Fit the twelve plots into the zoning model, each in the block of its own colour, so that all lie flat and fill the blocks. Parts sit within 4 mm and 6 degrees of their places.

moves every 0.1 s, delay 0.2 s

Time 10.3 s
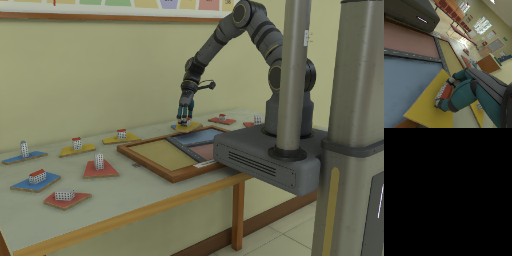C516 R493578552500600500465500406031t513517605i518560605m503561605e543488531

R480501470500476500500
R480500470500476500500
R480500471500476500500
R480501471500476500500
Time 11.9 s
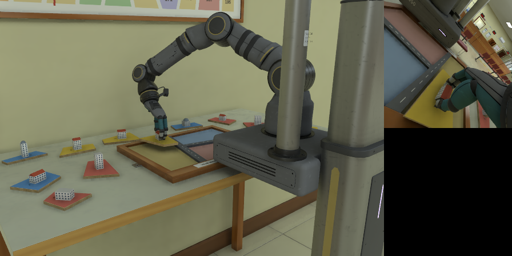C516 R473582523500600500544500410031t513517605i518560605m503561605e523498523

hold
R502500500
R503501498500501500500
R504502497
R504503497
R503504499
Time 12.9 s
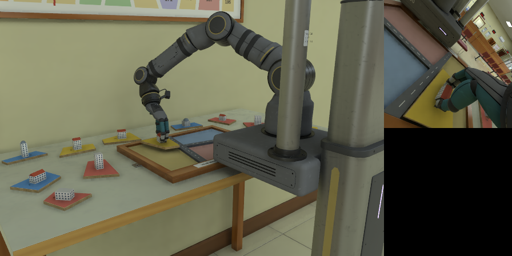C516 R474584522500600500543500410031t513517605i518560605m503561605e524497523

R501502503
hold
hold
R501500501
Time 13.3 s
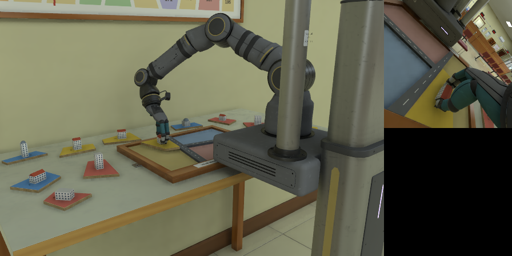C516 R474585523500600500543500410031t513517605i518560605m503561605e524498523

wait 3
R500500502t500504499i500497500m500499500
Rt500501500i500499500
Rt500499500i500501500m500501500
R501499501t500498500m500501500
R501495501t500497500i500501500m500502500
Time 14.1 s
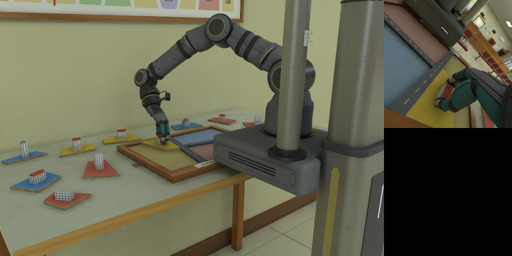C516 R474585523500600500543500410032t513517605i518561606m503562605e523499523

R501485501t500497500i500502500m500502500
R500476500t500496500i500504500m500504500
R498475497500502500500
R494480494500504500500m500501500
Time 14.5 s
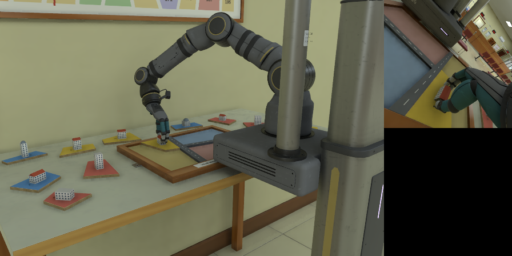C516 R474582524500600500543500410038t512514605i518564606m503564605e525496523

R489488489500509500500t500496500i500504500m500503500
R484493484499513500500t500497500
R479497478499518500500t500498500
R475498474500521500500
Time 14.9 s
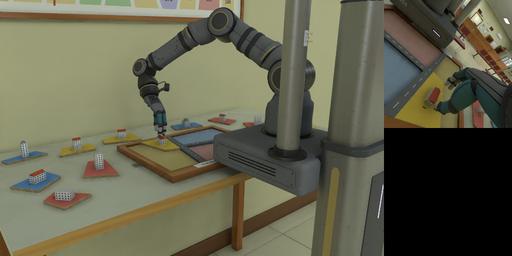C516 R471576520500600500535500406045t512510605i518568606m503568606e525494521

R474499471500523500500
R474498469500524500500e496494487
R475498469500524500500
R475498469500524501500
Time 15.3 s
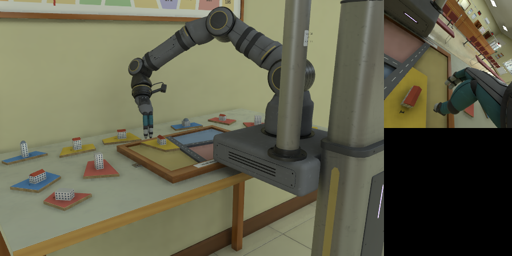C516 R462576511501600500511500401046t512510605i518569606m503569605e524494519

R476498469500524501500
R476498468500524501500
R477498467500523501500
R478498467499523501500
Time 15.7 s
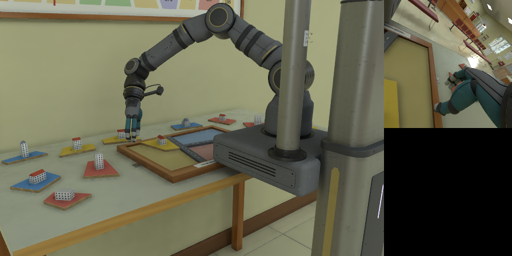C516 R454576500500600500482501402046t512510605i518569606m503569605e523491514

R480498466499524501500
R480498466500524500500
R481499466500524500500
R481499466500524500500
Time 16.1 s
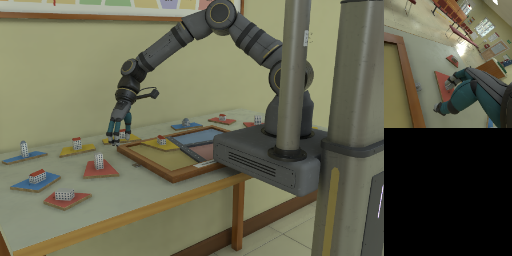C516 R446575488500600500456500410046t512510605i518569606m503569605e522488509

R482499465500524501500
R483499464500523501500
R484500464500523501500
R485503464500524501500
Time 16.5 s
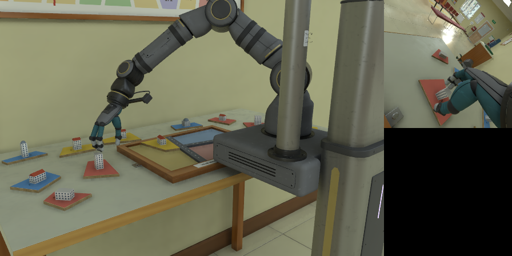C516 R440575476501600500433501426046t512510605i518569606m503569605e521486501

R485504464500524501500
R486504463500524501500
R487504463500524500500
R488504462500524500500
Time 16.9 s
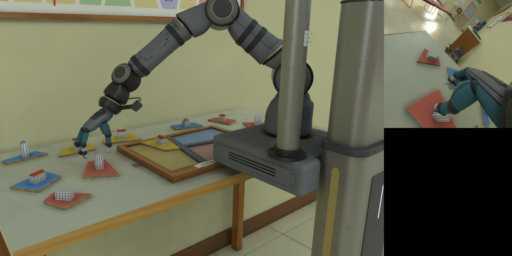C516 R434577464501600500415500448046t512510605i518569606m503569605e519486489

R488505461500524500500
R489505461500524501500
R489504461500523501500
R490503461501523501500
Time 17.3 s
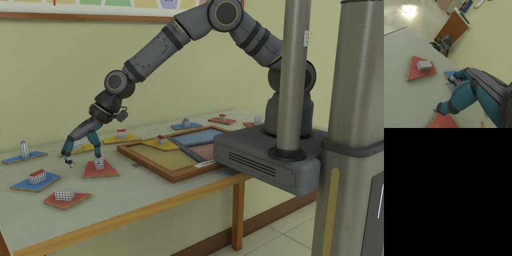C516 R430579451501600499404501474046t512510605i518569606m503569605e519489470

R491503461501523501500
R493503462501522501500
R495504468501518501500
R496504475501514501500
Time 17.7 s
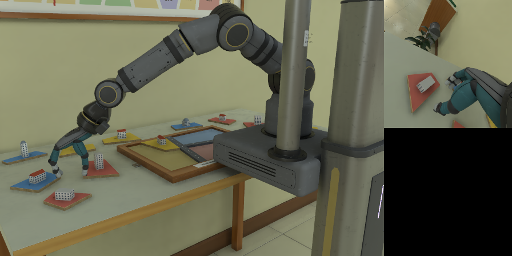C516 R427580437501600500400501500046t512510605i518569606m503569605e523500450

R498504486500509501500
hold
hold
R500499501500500500500
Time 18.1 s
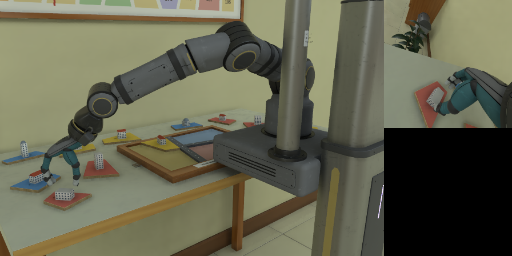C516 R426582431500600500401500513046t512510605i518569606m503569605e525508443

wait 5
R500499503
hold
hold
hold
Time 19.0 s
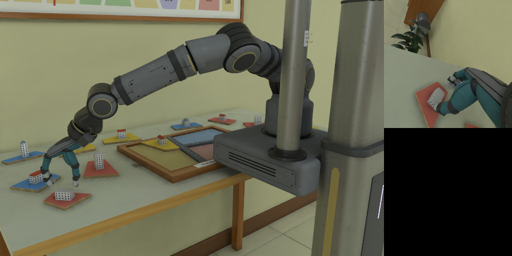C516 R425582431500600500401500513046t512510605i518569606m503569605e525508443

hold
R502506501
R503512501500499500500t500502500i500498500m500498500
R502516500t501504500
R501515501t500502500
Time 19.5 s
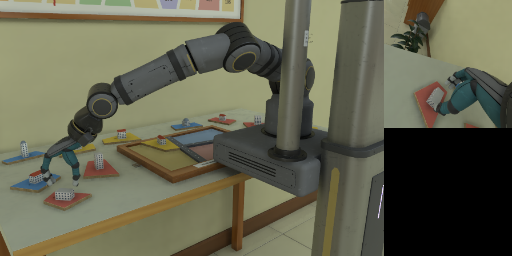C516 R426583431500600500401500513046t512510605i518569606m503569605e524508443

R501510501t500503499i500498499
Rt500500499i500499500e495496507
Re492491512
Rt500499500e490488517
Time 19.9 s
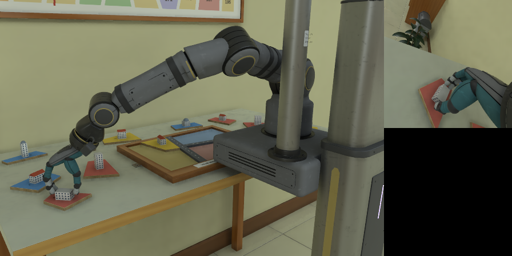C516 R426587431500600500401500512041t513513605i518566605m503567606e524510443

Re490490517
Re490491517
Re490492517
R500500501t500505501i500495500m500495500
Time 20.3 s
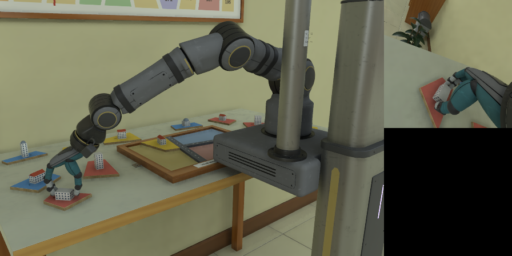C516 R426588431500600500401500512042t513512604i518566606m503567606e521506449

R500502501
R500503500t500505500i500494500m500494500
Rt500505500i500494500m500494500
Rt500502499i500498499m500499499
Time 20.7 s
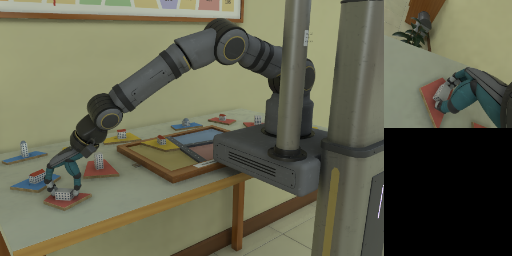C516 R426588431500600500401500512035t513516605i518563606m503563606e519505452

Rt500505499i500497499m500499499
R501499501
R501498501
R500491501
R500481502
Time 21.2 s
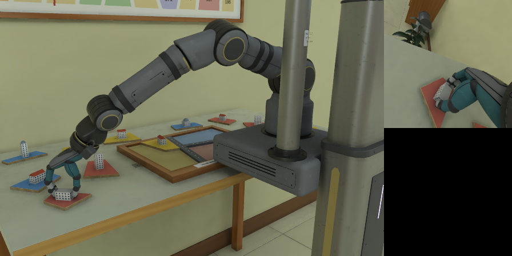C516 R426588431500600500401500512033t512516605i518561605m503562605e519505452

R501475503500501500500
R503477506500503500500
R506484511500506500500
R509491518500510500500e508487501
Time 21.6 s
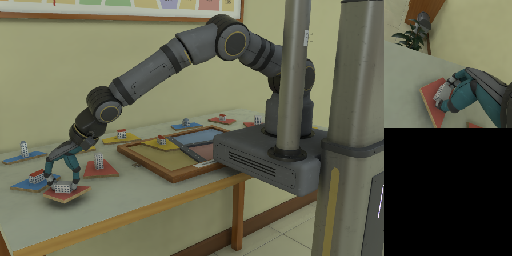C516 R426582431500600500401500513033t512516605i518561605m503562605e520501453

R513495525500514500500
R518498532500518500500
R522499537500522500500
R524499539500523500500
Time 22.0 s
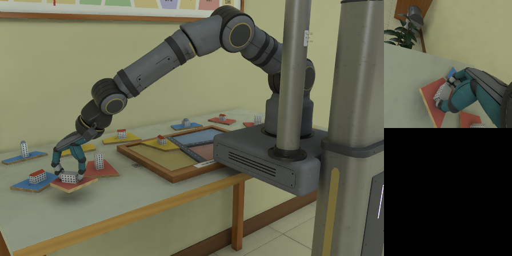C516 R430580439500600500404500528033t512516605i518561605m503562605e524496452

R525499539500524500500
R525499539500524500500
R526499538500524500500
R527499538500524499500
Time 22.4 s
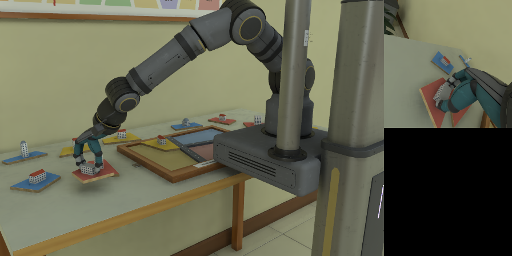C516 R438580451500600500415500553033t512516605i518561605m503562605e529492450

R528500537501524499500
R528499537501524499500
R528500536501524500500
R529499535500524500500t502505500e506491504
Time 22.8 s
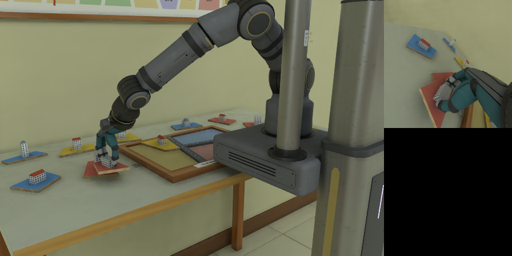C516 R447580464500600500433500574033t512516605i518561605m503562605e533490448

R530500534500524500500e504490508
R531499534500524500500e503490509
R531500534500524499500e502490510
R531499533500524499500e502491509
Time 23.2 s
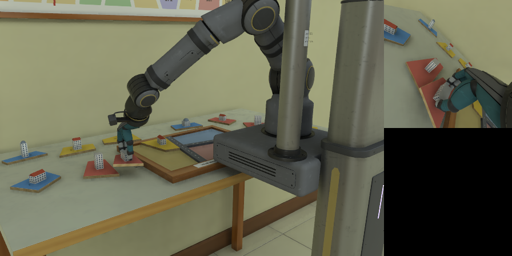C516 R457580475499600500456500590033t514516605i518562605m503562605e535486450

R532499532500524499500t499505499e502492508
R533500531501524500500e503493506
R534500530501524500500e503494505
R534500530500524500500e503495505
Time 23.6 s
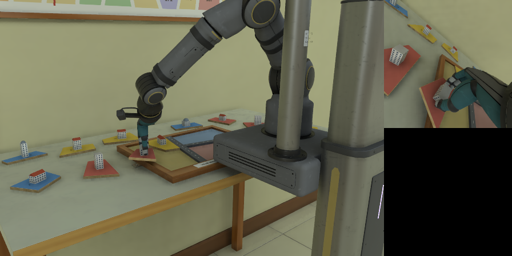C516 R468580486500600500483500599033t513516605i518562605m503562605e536483453

R535499530500524499500
R535499529500524499500
R536499529500524499500
R537500527500524500500
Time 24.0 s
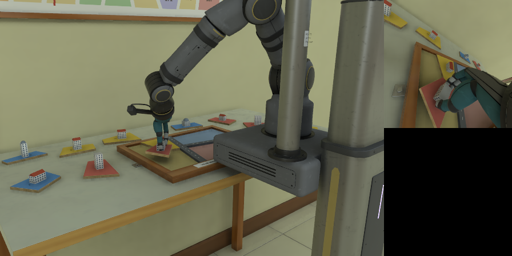C516 R480580496500600500511500599033t513516605i518562605m503562605e537481455

R538500527500524500500
R538500526500524500500
R538499526500523499500
R538499525500523499500
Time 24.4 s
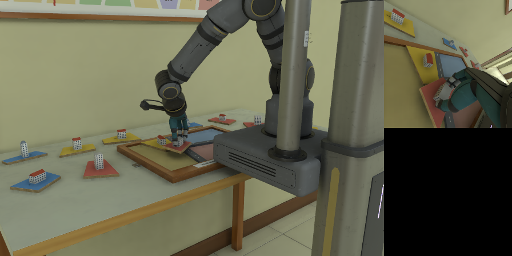C516 R492580505499600500539500592033t513516605i518562605m503562605e538479457

R535500522500521499500
R529500517500517500500
R520502512500512500500
R511505507
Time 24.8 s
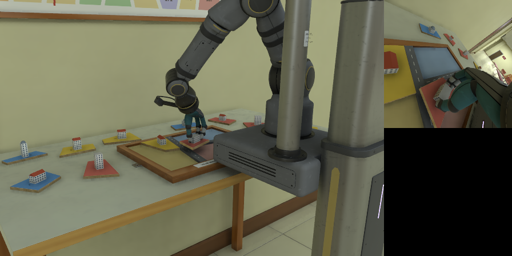C516 R504580512500600500560500580033t513516605i518562605m503562605e538478460

R505507504
hold
hold
hold
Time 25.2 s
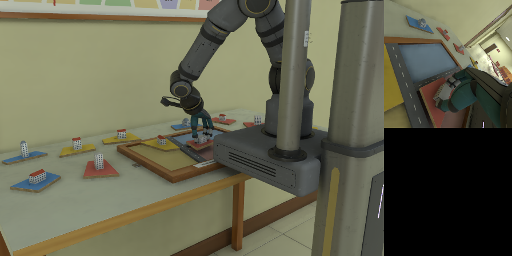C516 R507582513500600500565500576033t513516605i518562605m503562605e537478461

hold
R501501498
R502502496
R502505497
R501507499
R499507501
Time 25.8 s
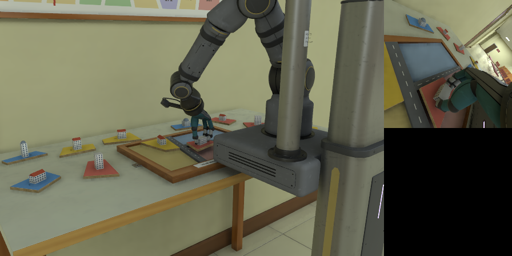C516 R507582513500600500565500576033t513516605i518562605m503562605e537479460

R497506501
R497504502
hold
hold
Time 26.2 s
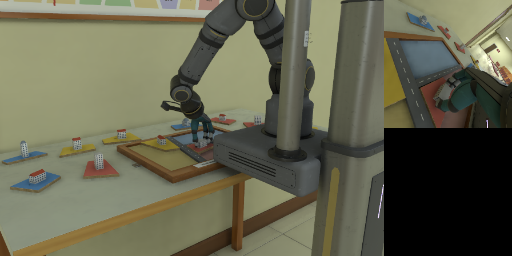C516 R507585512500600500565500576033t513516605i518562605m503562605e535480459

R500500501
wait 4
R500500500
hold
hold
R500501500t501502500i500498500m500499500
Rt500499500i500499500m500499500
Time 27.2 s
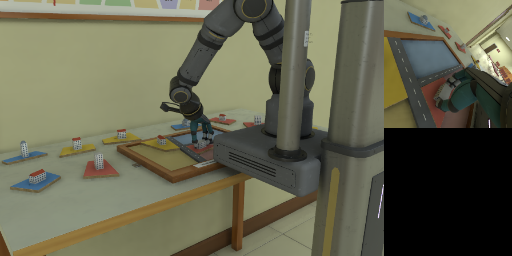C516 R507585512500600500565500576033t513517605i518562605m503563605e534480459

R500499501i500501500m500501500
R500496501t500498500i500501500m500502500
R500488501t500497500i500502500m500503500
R501481502t500501500i500499500m500499500
R502480507t500506499i499496499m500497499
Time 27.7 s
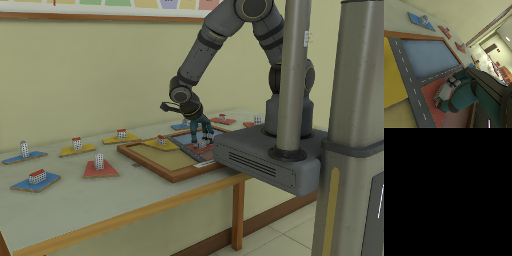C516 R506584512500600500565500576036t513515605i518564606m503565605e535480460

R504484514
R507491526
R510496537t500499500i500501500m500501500
R513499549t500501500i500499500m500500501
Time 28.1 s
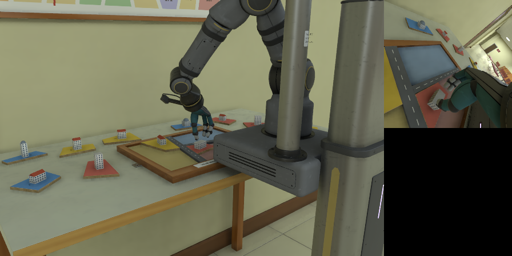C516 R507578516500600500565500576028t513520604i517560605m503562604e538476462

R515500558t500498501i500500501m500499501
R516501564t500501500i500499500m500500501
R516501566t500498500m500498500
R517501566t500499500m500499500
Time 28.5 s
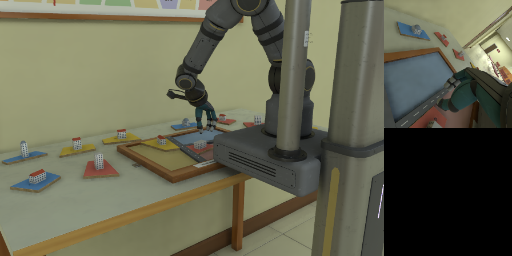C516 R512578534500600499565500576029t512519604i517560605m503562605e533477469

R517500566i500501500
R517500566
R517500566
R517501566
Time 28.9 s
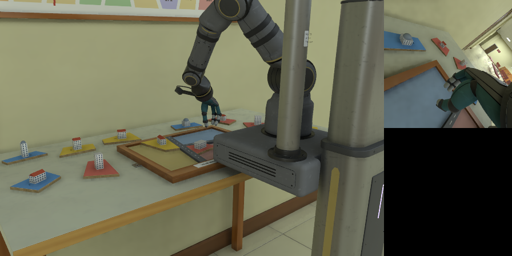C516 R518579556500600499565500576030t512518604i517560605m503561605e526480481

R517501566
R517501566
R517501565
R517501566
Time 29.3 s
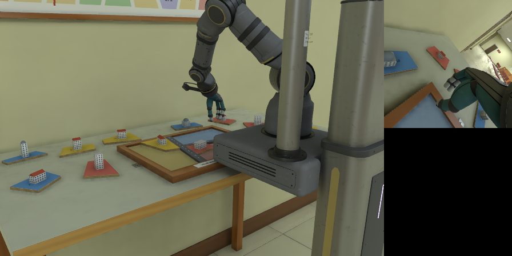C516 R523579578500600499565500576030t512518604i517561605m503561605e522484496

R516501565
R516501564
R515501560
R513502550
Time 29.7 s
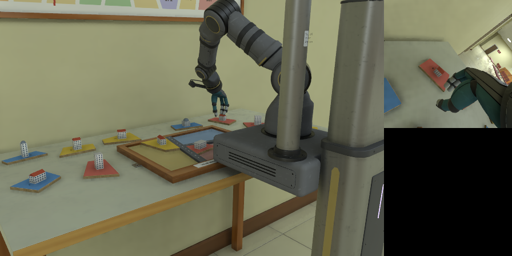C516 R529579600501600499565500576030t512518604i517561605m503561605e523490513

R510503538
R505502523
R502501511
hold
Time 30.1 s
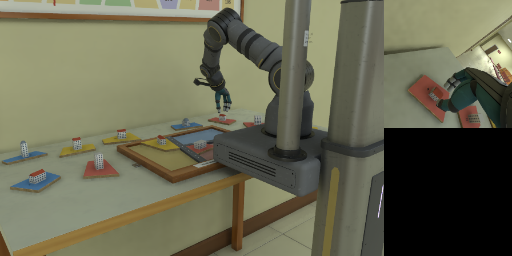C516 R533580614500600499565500576030t512518604i517561605m503561605e526496524

hold
hold
R499508500
R499516499t500502500i500498500m500498500
R499521499t501503500i500499500
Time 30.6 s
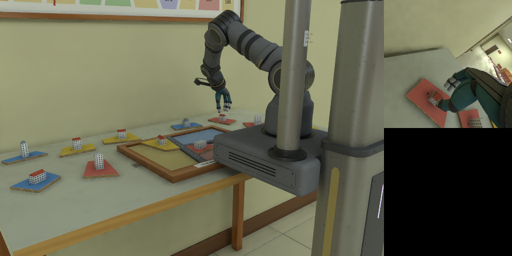C516 R533580615500600500565500576030t512518604i517561605m503561605e526497525

R500520499t501504499i500498500
R500515500t500504500i500497500m500495500
R500510500t500504500i500496500m500495500
Rm500495500
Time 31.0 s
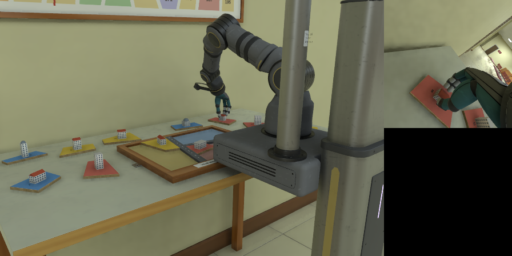C516 R532587615500600500565500576025t513521604i517559605m503559605e525500526

R500502500t500503501i500496501m500494500
Rt500498500i500496500m500499499
Ri500496500m500500499
R500499500i500494500
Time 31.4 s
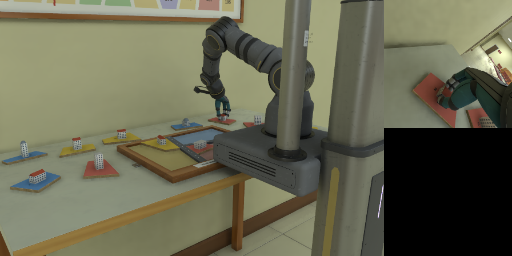C516 R532589615500600500565500576018t513524605i517555606m503554606e524501526

R500496500t500505499i500499500m500498500
R500489500t500507499i500498499
R501480501
R501469501t500505499
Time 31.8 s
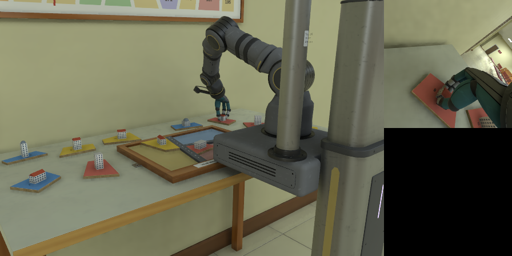C516 R532588615500600500565500576018t513522604i517552606m503553605e525500526

R501461500i500497499m500498499
R500460500
R500464500
R500475500
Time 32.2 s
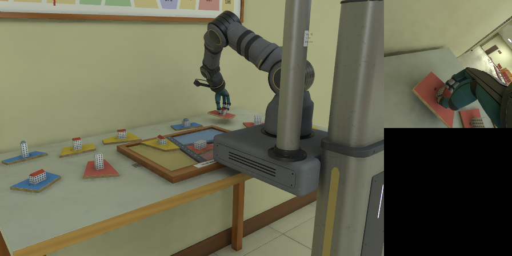C516 R532578615500600500565500576017t513524604i517553605m503553605e527494523

hold
hold
hold
hold
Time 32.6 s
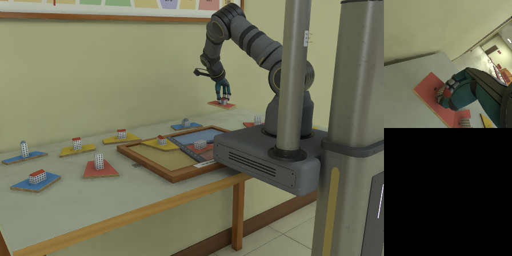C516 R532570615500600500565500576017t513524604i517553605m503553605e528491522

B497498500
B488491500
B475481500
B464473500
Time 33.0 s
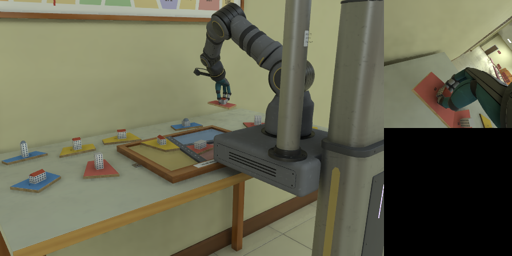C516 R534570614500600500565500576017t513524604i517553605m503553605e530491521

B458468500
B457467500
B461470500
B470477500
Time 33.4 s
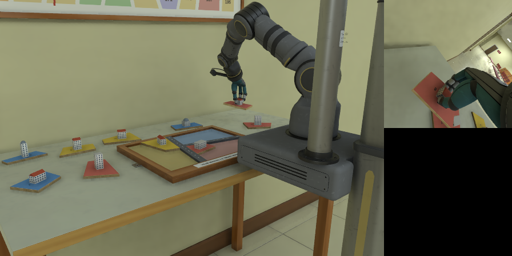C516 R555570609500600500565500576017t513524604i517553605m503553605e550491516

B482487500
hold
hold
hold
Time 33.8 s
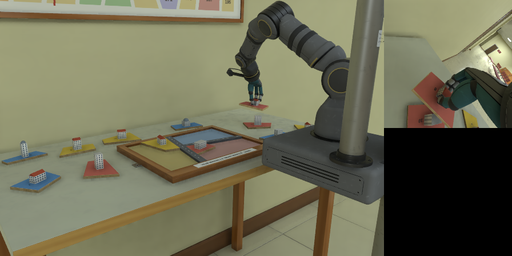C516 R565570605500600500565500576017t513524604i517553605m503553605e561491513

hold
hold
hold
R497501488500502500500
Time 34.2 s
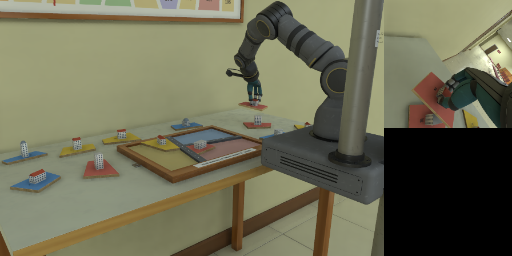C516 R565570606500600500565500576017t513524604i517553605m503553605e561491513

R493503474500504500500
R488505456500506500500
R485507444500508500500
R483508437500509500500
